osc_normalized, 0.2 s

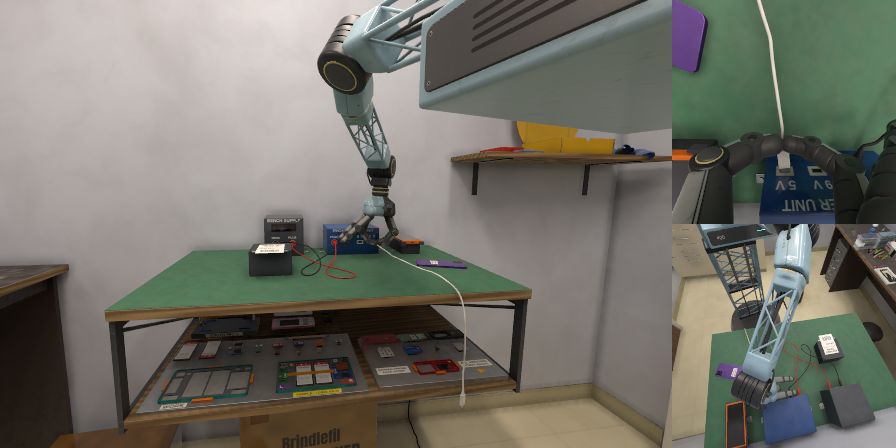R 860 -126 867, 2 5 -100, 24 97 5, 0, tips 0 -13 159, 30 126 155, 0 7 161, -30 127 155. Camera -81 423 1076, 92 -38 -12, -38 -92 1

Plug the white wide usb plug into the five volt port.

[-0.018, 0.005, 0.007, 0.000, 0.002, -0.030, 1.00, 0.000, 0.000, 0.000, 0.000, 0.000, 0.000, 0.000, 0.000, 0.000, 0.000, 0.000, 0.000]
